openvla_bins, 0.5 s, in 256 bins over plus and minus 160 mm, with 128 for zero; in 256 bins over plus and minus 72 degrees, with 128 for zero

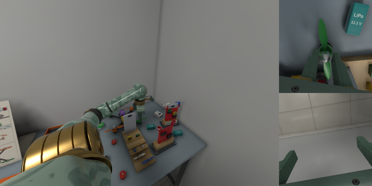R 440 450 -85, 0 90 44, -50 -38 78, 110. L 3 172 645, 0 90 44, 12 44 -89, 24. Base. Head 60 26. Camera 502, 0 -90 -44

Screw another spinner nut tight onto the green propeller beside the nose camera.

128 128 128 128 128 128 255 128 128 128 128 43 86 52 128 128 128 128 128
